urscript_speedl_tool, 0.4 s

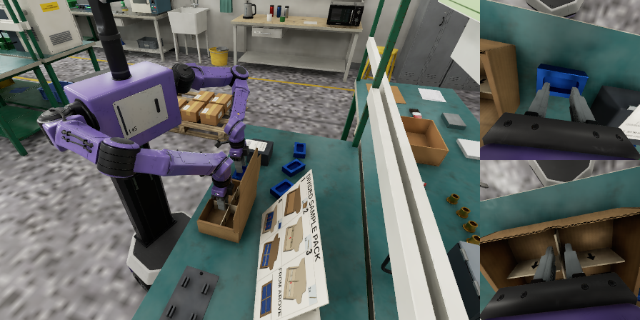R -71 774 668, 0 100 0, 31 0 95, 22. L 1 761 881, 12 99 -3, 31 -1 95, 40. Base. Camera 820, 0 63 77, 100 0 0

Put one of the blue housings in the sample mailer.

speedl(in_tool([0.002, -0.049, -0.147, -0.23, 0.18, 0.30]), a=5) # right
rq_move(196) # right
speedl(in_tool([0.004, 0.000, 0.036, 0.01, -0.01, 0.00]), a=5) # left
rq_move(147) # left
set_base([0.000, 0.000, 0.000])
